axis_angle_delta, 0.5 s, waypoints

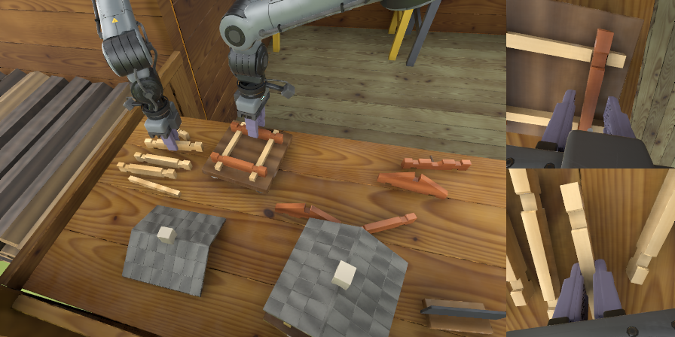R 499 -280 35, 0 0 -100, -97 -24 0, 13. L 397 -54 76, 1 0 -100, -100 1 -1, 36. Camera 884 196 621, -52 -30 -80, -39 92 -9

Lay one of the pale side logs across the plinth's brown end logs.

right position: -0.8 6.1 7.4; rotation: 0.00 0.01 1.00 14.9; gripper: 0.0
left position: 3.2 7.9 3.2; rotation: -0.02 0.05 1.00 5.1
